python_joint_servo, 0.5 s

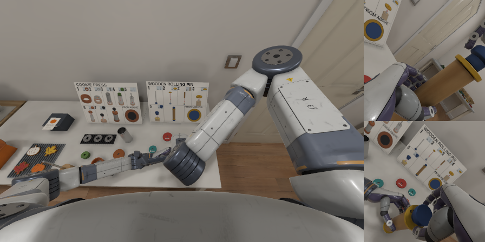R joints 94 5 -110 139 52 -99 132, 303 14 297, -2 -2 -100, 100 8 -2, 31, tips 15 16 124, 15 78 125, 6 45 63, -10 43 56, -22 41 51. L joints 24 45 -80 93 -3 38 121, 309 12 161, -50 -86 -4, -86 50 -2, 40, tips 15 -15 124, 21 -70 126, 4 -71 124, -11 -71 121, -28 -68 109. Torso joints 907. Base. Head 0 54. Camera 122 0 768, 58 0 -81, 0 -100 0
right.servo_j([1.642, 0.084, -1.914, 2.432, 0.904, -1.731, 2.308])
right.gripper.move(0.031)
right.move_thumb(0.015, 0.016, 0.124)
right.move_index(0.015, 0.078, 0.125)
right.move_middle(0.006, 0.045, 0.063)
right.move_ring(-0.010, 0.043, 0.056)
right.move_little(-0.022, 0.041, 0.051)
left.servo_j([0.412, 0.790, -1.393, 1.624, -0.053, 0.668, 2.107])
left.gripper.move(0.040)
left.move_thumb(0.015, -0.015, 0.124)
left.move_index(0.021, -0.070, 0.126)
left.move_middle(0.004, -0.071, 0.124)
left.move_ring(-0.011, -0.071, 0.121)
left.move_little(-0.028, -0.068, 0.109)
torso.move(0.907)
base.move(0.000, 0.000, 0.000)
head.move(-0.002, 0.949)

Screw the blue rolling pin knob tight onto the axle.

right.servo_j([1.907, 0.410, -2.175, 2.438, 0.726, -0.671, 1.229])
right.move_thumb(0.015, 0.015, 0.124)
right.move_middle(0.006, 0.044, 0.073)
right.move_ring(-0.010, 0.039, 0.064)
right.move_little(-0.020, 0.039, 0.058)
left.servo_j([0.413, 0.792, -1.395, 1.621, -0.053, 0.667, 2.110])
left.gripper.move(0.025)
left.move_thumb(0.015, -0.049, 0.116)
left.move_index(0.021, -0.057, 0.122)
left.move_middle(0.005, -0.062, 0.121)
left.move_ring(-0.011, -0.068, 0.121)
left.move_little(-0.028, -0.067, 0.109)
torso.move(0.906)
